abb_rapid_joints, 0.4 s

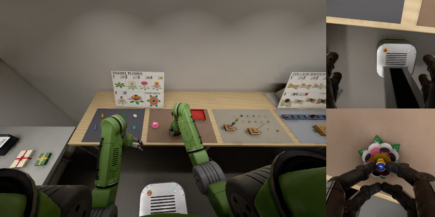R joints -11 -25 72 58 131 133 -148, 454 -123 40, 0 0 -100, 35 -94 0, 12, tips 19 -13 147, 18 15 146, -18 7 144, -18 -6 144. L joints -3 -56 84 87 116 153 -151, 344 182 103, 0 0 -100, 0 -100 0, 126, tips 18 74 147, 18 -74 147, -18 -74 147, -18 74 147. Torso joints 763. Base. Camera 108 -4 742, 63 -4 -78, -6 -100 0
T_ROB_R: MoveAbsJ [-11.1,-25.1,72.2,58.0,131.2,132.9,-148.5], vmax, fine, tool0;
T_ROB_R: g_MoveTo 11.7;
T_ROB_R: Set_thumb [18.6,-13.1,146.8];
T_ROB_R: Set_index [18.4,14.6,146.4];
T_ROB_R: Set_middle [-18.4,6.7,143.8];
T_ROB_R: Set_ring [-18.4,-5.5,143.8];
T_ROB_L: MoveAbsJ [-3.4,-56.0,83.6,86.9,115.9,152.7,-150.7], vmax, fine, tool0;
T_ROB_L: g_MoveTo 126.1;
T_ROB_L: Set_thumb [18.4,74.0,146.6];
T_ROB_L: Set_index [18.4,-74.1,146.5];
T_ROB_L: Set_middle [-18.4,-74.1,146.5];
T_ROB_L: Set_ring [-18.4,74.1,146.5];
Set_torso [763.0];
Set_base [0.0,0.0,0.0];

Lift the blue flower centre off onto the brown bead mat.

T_ROB_R: MoveAbsJ [-11.1,-25.8,75.5,57.1,128.9,136.2,-150.6], vmax, fine, tool0;
T_ROB_R: g_MoveTo 0.0;
T_ROB_R: Set_thumb [18.6,-4.5,143.7];
T_ROB_R: Set_index [16.4,4.3,142.6];
T_ROB_R: Set_middle [-18.4,4.3,142.9];
T_ROB_R: Set_ring [-18.4,-2.9,143.4];
T_ROB_L: MoveAbsJ [-3.4,-56.0,83.6,87.0,115.9,152.7,-150.6], vmax, fine, tool0;
